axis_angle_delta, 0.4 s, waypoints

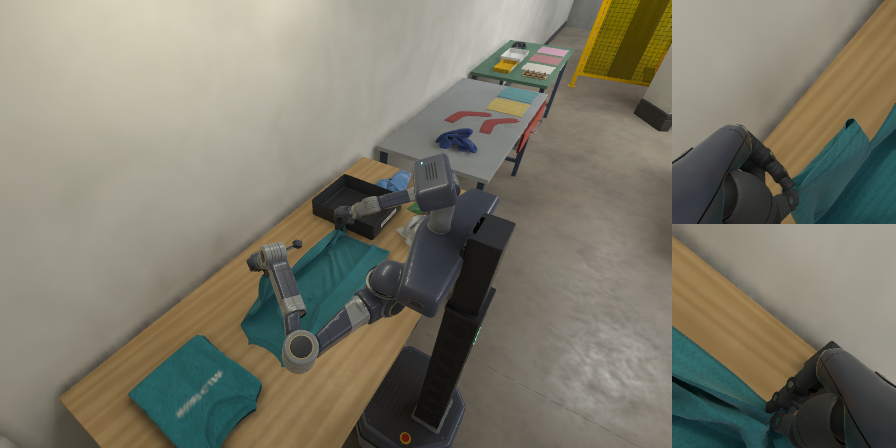R 542 -216 869, 20 0 -98, 98 0 20, 0, tips 14 41 125, 25 51 126, 6 53 126, -10 43 56, -22 42 51. L 523 271 1001, 5 -1 -100, -95 32 -5, 0, tips 16 -40 123, 17 -53 124, 7 -45 63, -10 -43 56, -22 -42 51. Base. Camera -198 873 1987, 44 -63 -64, -82 -57 0

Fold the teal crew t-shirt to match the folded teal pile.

right position: -1.3 0.0 -0.2; rotation: 0.21 -0.98 0.04 1.6; thumb: 0.6 4.0 -2.4; index: -0.7 -2.1 -1.0; middle: -0.2 -2.1 -1.3; ring: 0.0 0.0 0.0; little: 0.0 0.0 0.0
left position: -4.6 0.0 -0.4; rotation: -0.02 -0.02 -1.00 2.7; thumb: 0.5 -3.5 -1.9; index: 0.7 3.2 -2.0; middle: 0.0 0.0 0.0; ring: 0.0 0.0 0.0; little: 0.0 0.0 0.0
base: 0.0 0.0 0.0
